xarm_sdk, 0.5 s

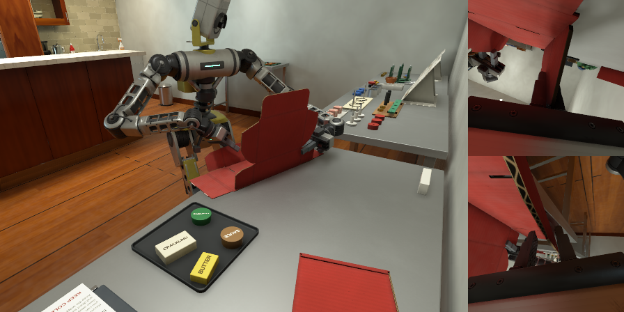R 373 -60 863, 16 73 -67, -95 -8 -31, 30. L 542 150 865, 6 -97 -25, 100 8 -5, 3. Base. Camera 1248 -605 1301, -77 48 -42, 53 85 -1
right.set_servo_cartesian([372.9, -59.6, 862.8, -155.1, 42.5, -68.0])
right.set_gripper_position(230)
left.set_servo_cartesian([541.6, 149.8, 864.7, -168.2, 74.9, 105.9])
left.set_gripper_position(20)
base.move(0.0, 0.0, 0.0)

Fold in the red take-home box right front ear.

right.set_servo_cartesian([383.2, -164.5, 858.4, -149.9, 40.8, -64.7])
left.set_servo_cartesian([542.1, 150.6, 863.7, -169.8, 74.9, 104.6])
left.set_gripper_position(1)
